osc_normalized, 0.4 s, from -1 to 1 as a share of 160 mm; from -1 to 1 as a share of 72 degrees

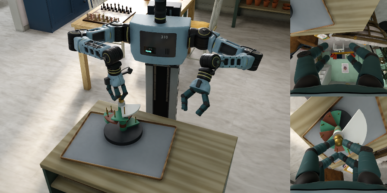R 497 -124 1039, 0 3 -100, 67 75 3, 13, tips 19 -15 129, 19 15 129, -19 4 126, -19 -5 126. L 572 223 1076, 66 -24 -71, 34 94 0, 49, tips 18 32 131, 19 -32 131, -19 -32 131, -19 32 131. Base. Camera 1602 237 1889, -79 -16 -59, -20 98 -1

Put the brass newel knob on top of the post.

[-0.089, -0.019, -0.001, 0.006, 0.000, -0.616, 1.00, 0.000, 0.000, 0.000, 0.000, 0.000, 0.000, 0.000, 0.000, 0.000, 0.000, 0.000, 0.000, 0.000, 0.000, 0.000, 0.000, 0.000, 0.000, 0.13, 0.000, 0.000, 0.000, 0.000, 0.000, 0.000, 0.000, 0.000, 0.000, 0.000, 0.000, 0.000, 0.000, 0.000, 0.000]
